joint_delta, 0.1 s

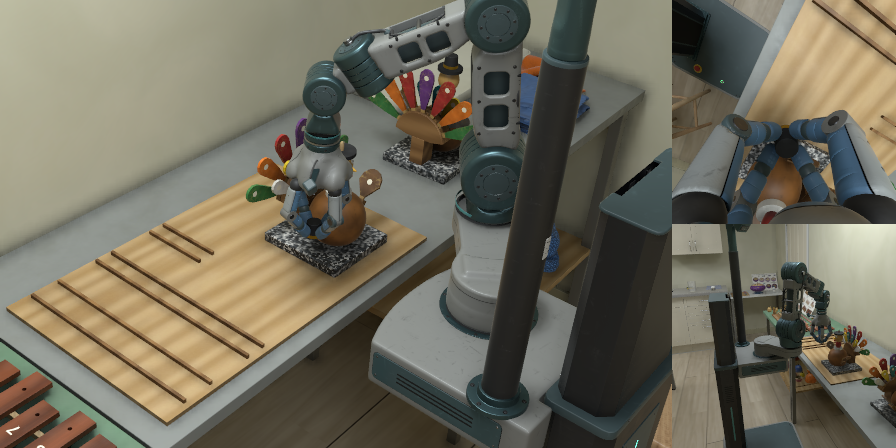R joints 52 -88 0 128 -1 51 51, 393 39 142, 1 1 -100, 97 -25 0, 22, tips 0 -17 157, 22 0 155, 0 23 157, -20 0 156. Torso joints 578. Base. Camera -515 1151 1114, 51 -66 -56, -76 -64 6

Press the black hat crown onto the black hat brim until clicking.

R512536454449499602453485t500511494i487501494m500480490r513501493
